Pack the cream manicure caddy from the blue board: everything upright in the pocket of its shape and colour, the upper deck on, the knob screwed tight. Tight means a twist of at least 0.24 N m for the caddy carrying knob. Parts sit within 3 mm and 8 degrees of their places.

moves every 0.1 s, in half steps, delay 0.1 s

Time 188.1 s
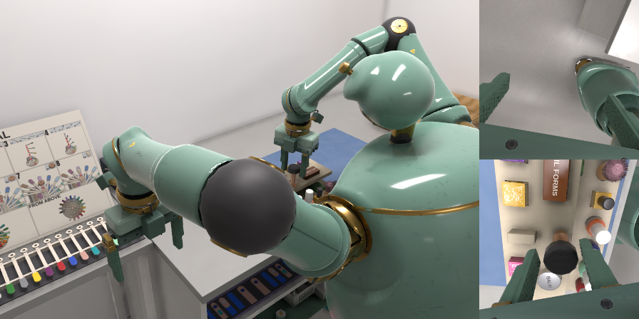C531 R537660491500600500583500444048e597570511 L458638385500600501575499566110e501564329

hold
R501500498500486500500
R502500499500460500500
R502500499500432500500
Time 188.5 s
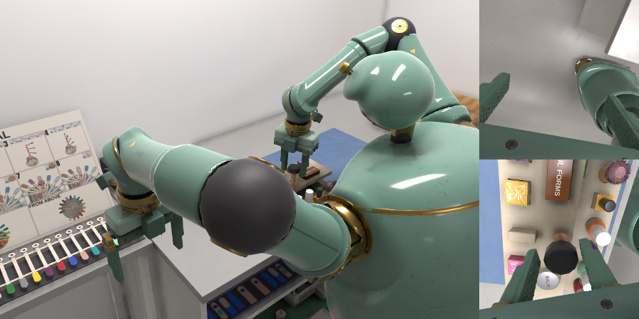C531 R537660491499600501587501451047e597570512 L458638385500600501575499566110e501564329

R500500500502408499500
R499500498502396499500
R500500500501392498500
R502500499501392498500
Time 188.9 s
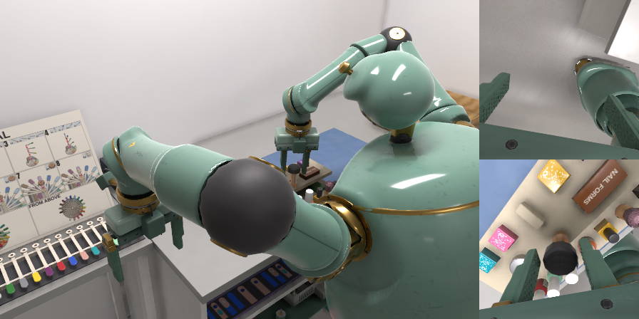C531 R536660491499600501600501506047e599578518 L458638385500600501575499566110e501564329

R502500499499392498500
R502500499500390500500
R500500500502390499500
R499500498502392499500
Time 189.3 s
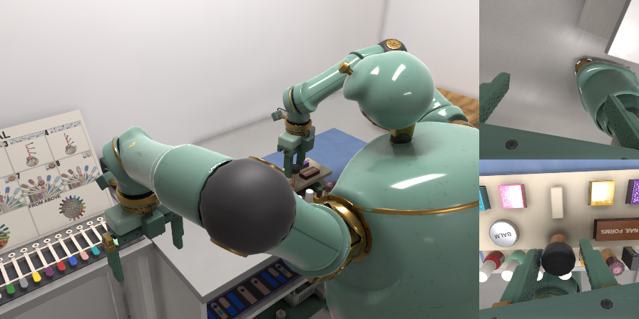C531 R537660491499600500557500582047e600587523 L458638385500600501575499566110e501564329

R501500498501392498500
R502500499501392498500
R502500499502392499500
R500500500500390500500
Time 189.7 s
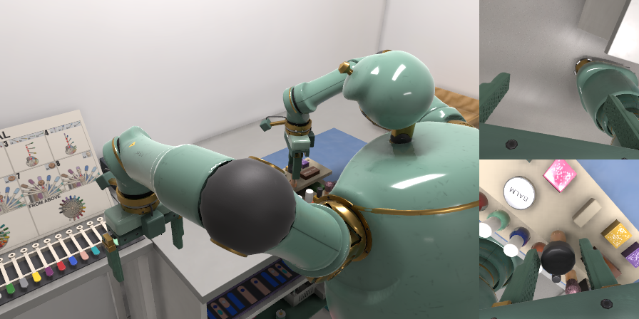C531 R537660491499600501491499600047e599596527 L458638385500600501575499566110e501564329

R500500500499390498500
R500500500501392498500
R501500498502392499500
R501500498500392500500
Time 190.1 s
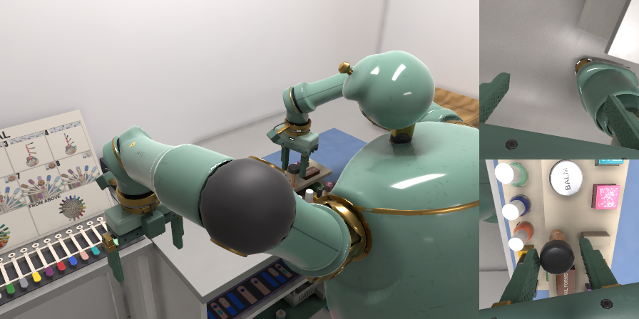C531 R536660491500600500423499563047e599604529 L458638385500600501575499566110e501564329

R502500499500390500500e495548506
R500500500502390499500
R500502500502392499500
R499500498502392499500
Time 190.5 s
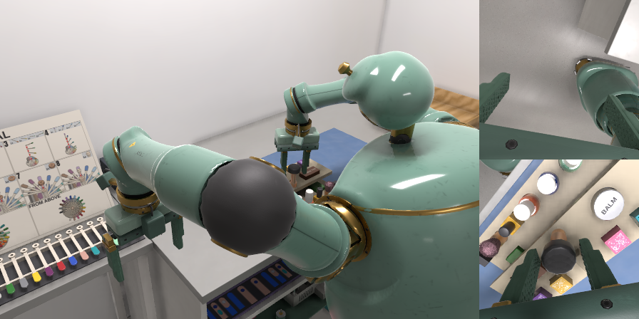C531 R537660491499600500401499489047e598613530 L458638385500600501575499566110e501564329

R501500498502392499500
R502500499500402500500e493542496
R502500499500424500500
R502500499500452500500
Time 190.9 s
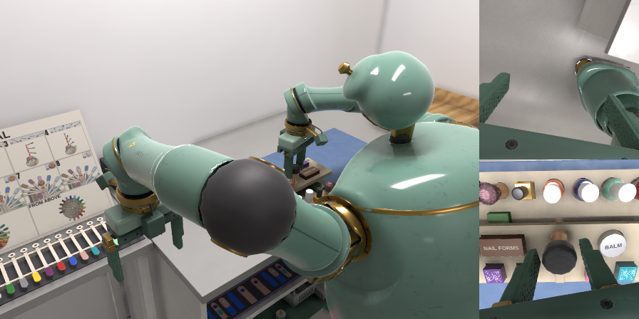C531 R537660491499600500442500419047e596622529 L458638385500600501575499566110e501564329

R500498500502478499500
hold
hold
R502500499500502500460
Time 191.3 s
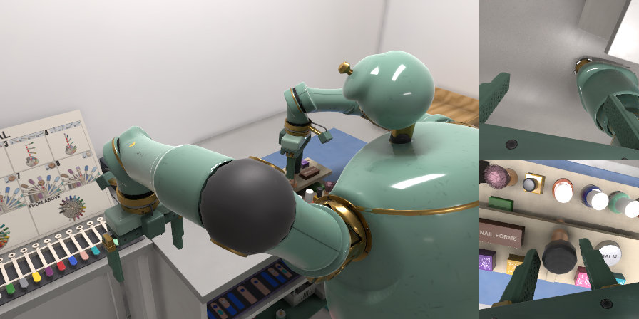C531 R536660491499600501455500411047e596624529 L458638385500600501575499566110e501564329

R502500499500502500460
R500500500500500500460
R500500500500500500490
R500500500500514500490
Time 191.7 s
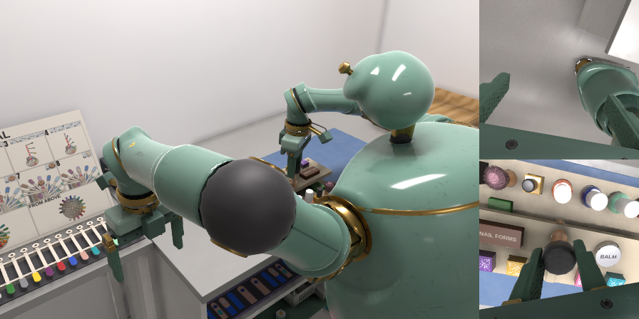C531 R537660491499600501455500411034e596624529 L458638385500600501575499566110e501564329

R500500500500540500490
R500500500500568500500
R500500500498592501500e507470504
R500500500499604502500
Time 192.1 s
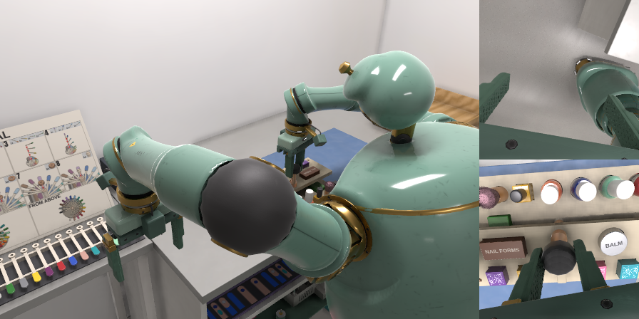C531 R537660491499600501426500432034e596620529 L458638385500600501575499566110e501564329

R500500500499608502500
R500500500501610502500
R500500500501610502500e508466500
R500500500499608502500
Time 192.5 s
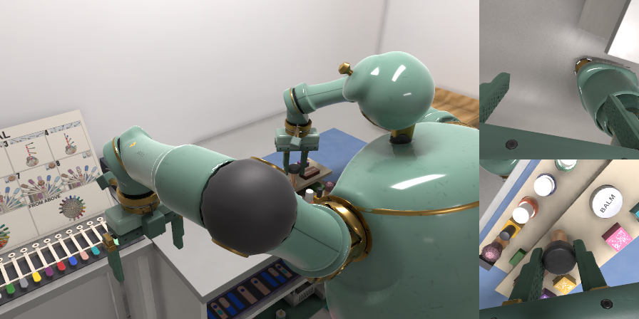C531 R537661491500600501400500505034e598612530 L458638385500600501575499566110e501564329

R500498500499608502500
R498498501501610502500
R498498501501610502500
R498498501501608502500
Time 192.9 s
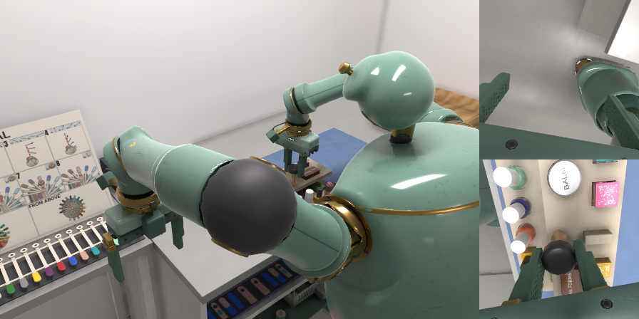C531 R537661491500600500434500575034e599604529 L458638385500600501575499566110e501564329

R499498502501608502500
R499498502501610502500
R499498502501610502500
R499498502501608502500
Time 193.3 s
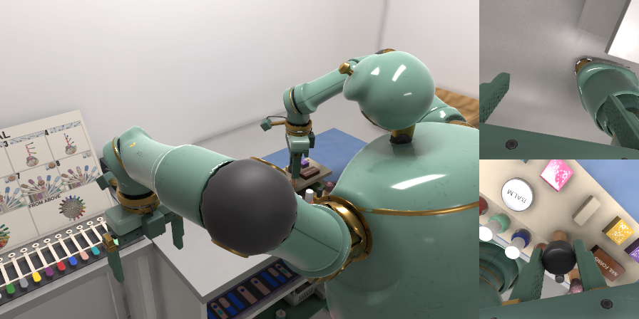C531 R537661491499600500507500600034e599595526 L458638385500600501575499566110e501564329

R499498502501608502500
R499498502501608502500
R499498502499610502500
R499498502499610502500
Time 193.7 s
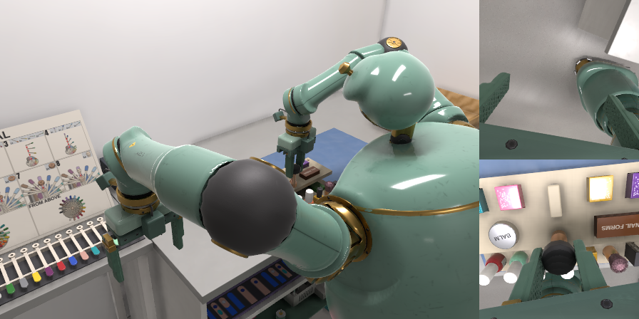C531 R537661491500600501576500565034e599586522 L458638385500600501575499566110e501564329

R499498502499608502500
R499498502501608502500
R499498502501608502500
R499498504501598502500e496466472
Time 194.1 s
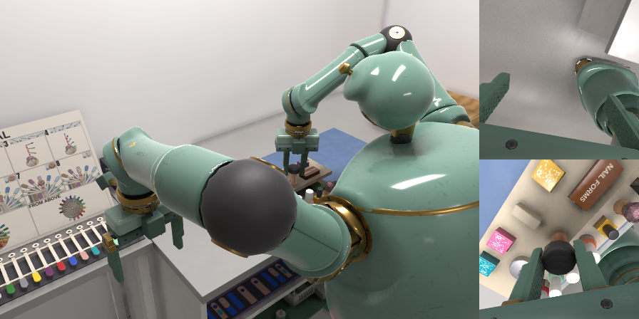C531 R537661491500600500600500491034e598577517 L458638385500600501575499566110e501564329

R499498504501576502500
R499498504501548502500
R499496504502522501500
hold
